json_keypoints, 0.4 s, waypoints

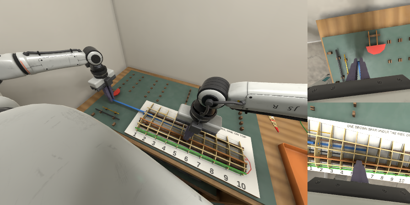R 365 29 74, 0 1 -100, 15 -99 -1, 0. L 343 496 53, 0 2 -100, 99 16 0, 9. Base. Head 34 49. Camera 134 44 503, 55 37 -75, 56 -83 0
{"right": {"points": [365.7, 28.4, 193.6, 363.7, 39.4, 73.7, 366.8, 19.6, 73.5]}, "left": {"points": [343.7, 494.1, 173.1, 357.8, 498.2, 53.1, 329.1, 493.6, 53.1]}, "base": [0.0, 0.0, 0.000], "head": [0.598, 0.849]}

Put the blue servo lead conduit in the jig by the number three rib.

{"right": {"points": [366.0, 28.2, 189.6, 363.9, 38.7, 69.6, 367.0, 18.9, 69.5]}, "left": {"points": [346.0, 483.6, 172.5, 358.2, 487.3, 52.5, 333.3, 483.3, 52.5]}}
